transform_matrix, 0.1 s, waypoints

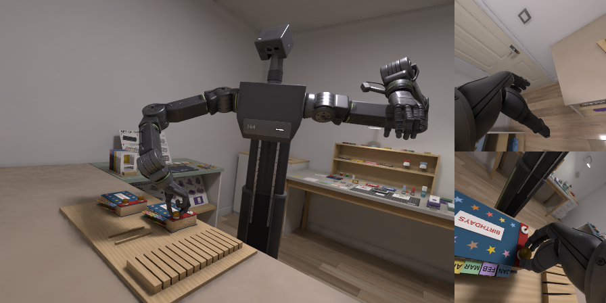R 384 -242 79, 0 0 -100, -69 72 0, 23, tips 13 22 105, 20 58 105, 5 57 105, -9 34 55, -18 33 50. L 396 361 418, 0 0 -100, -100 0 0, 81, tips 13 10 103, 18 -89 104, 3 -90 105, -11 -90 102, -24 -88 86. Base. Camera 1102 125 400, -95 -27 -12, -29 95 10
right matrix: -0.722 -0.692 0.004 0.384 -0.692 0.722 0.004 -0.242 -0.006 0.000 -1.000 0.079; gripper: 0.023; thumb: 0.013 0.022 0.105; index: 0.020 0.058 0.105; middle: 0.005 0.057 0.105; ring: -0.009 0.034 0.055; little: -0.018 0.033 0.050
left matrix: 0.000 -1.000 -0.003 0.396 -1.000 0.000 -0.001 0.361 0.001 0.003 -1.000 0.418; gripper: 0.081; thumb: 0.013 0.010 0.103; index: 0.018 -0.089 0.104; middle: 0.003 -0.090 0.105; ring: -0.011 -0.090 0.102; little: -0.024 -0.088 0.086
base: 0.000 0.000 0.000

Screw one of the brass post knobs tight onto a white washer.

right matrix: -0.947 -0.323 0.000 0.384 -0.323 0.947 -0.006 -0.243 0.002 -0.005 -1.000 0.079; gripper: 0.004; thumb: 0.014 0.038 0.100; index: 0.019 0.051 0.103; middle: 0.005 0.051 0.103; ring: -0.009 0.034 0.053; little: -0.017 0.033 0.048
left matrix: 0.000 -1.000 -0.001 0.396 -1.000 0.000 0.000 0.361 0.000 0.001 -1.000 0.419
base: 0.000 0.001 0.001
